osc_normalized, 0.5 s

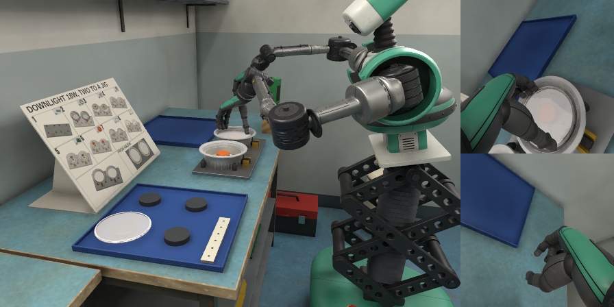R 595 -336 901, 1 -1 -100, 98 -18 1, 18, tips 15 23 124, 15 70 126, 6 44 75, -10 40 66, -21 39 59. L 555 -19 856, -1 1 -100, -87 48 1, 92, tips 15 11 123, 21 -96 125, 4 -96 125, -13 -97 122, -28 -97 106. Base. Camera 279 1169 1229, 22 -91 -36, -97 -24 0

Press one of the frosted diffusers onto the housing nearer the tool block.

[0.000, 0.000, 0.000, 0.000, 0.000, 0.000, 0.62, 0.000, 0.000, 0.000, 0.000, 0.000, 0.000, 0.000, 0.000, 0.000, 0.000, 0.000, 0.000, 0.000, 0.000, 0.000, -0.001, 0.001, -0.045, -0.004, 0.003, -0.003, -0.55, 0.001, -0.057, 0.003, 0.000, 0.032, 0.001, 0.000, 0.017, 0.000, 0.000, 0.013, -0.001, 0.000, 0.010, 0.008, 0.000, 0.000, 0.000]
